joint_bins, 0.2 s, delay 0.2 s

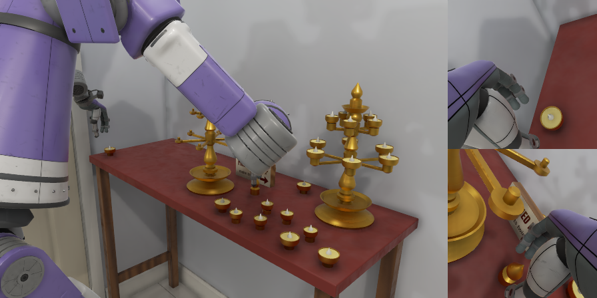R joints 37 44 -32 100 37 -53 14, 493 -221 52, 0 1 -100, 95 32 0, 47, tips 15 15 125, 24 77 126, 6 77 125, -10 40 66. L joints 44 66 -41 96 31 -52 61, 506 426 99, 4 2 -100, -92 -40 -4, 46, tips 15 -16 125, 24 -78 125, 6 -77 125, -10 -40 66. Torso joints 465. Base. Camera -406 -649 431, 82 49 -29, 51 -86 1

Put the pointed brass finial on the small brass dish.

127 125 127 122 127 133 126 114 128 125 128 128 130 128 128 130 129 128 128 128 128 128 128 128 128 128 128 122 128 128 128 128 128 128 128 128 128 128 128 128 128 128 128 128
